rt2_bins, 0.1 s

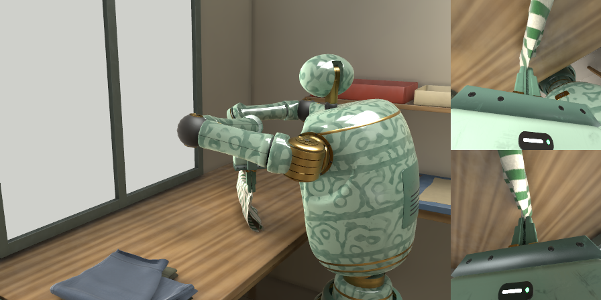R 559 -191 154, -3 -2 -100, 78 62 -3, 2. L 392 17 156, -3 -2 -100, -78 -62 4, 2. Base. Camera -359 1364 685, 52 -82 -25, -85 -53 -1

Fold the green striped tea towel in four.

0 134 132 120 126 130 128 255 134 132 121 128 131 128 255 128 128 128
